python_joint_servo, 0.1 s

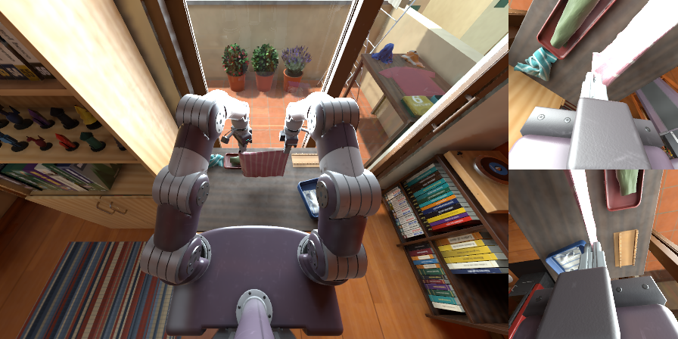R joints -4 36 24 73 0 49 -87, 530 -156 259, -1 1 -100, 100 0 -1, 3. L joints -16 49 1 81 0 48 -40, 536 55 264, 1 0 -100, -82 -57 0, 2. Torso joints 837. Base. Head 0 57. Camera 12 0 899, 54 0 -84, 0 -100 0
right.servo_j([-0.067, 0.628, 0.410, 1.266, 0.008, 0.848, -1.514])
right.gripper.move(0.003)
left.servo_j([-0.274, 0.857, 0.013, 1.418, 0.003, 0.844, -0.690])
left.gripper.move(0.002)
torso.move(0.837)
base.move(0.000, 0.000, 0.000)
head.move(0.000, 1.001)

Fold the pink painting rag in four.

right.servo_j([-0.064, 0.665, 0.416, 1.245, 0.003, 0.823, -1.513])
left.servo_j([-0.276, 0.884, 0.014, 1.395, -0.003, 0.839, -0.682])
left.gripper.move(0.003)
head.move(-0.002, 1.001)
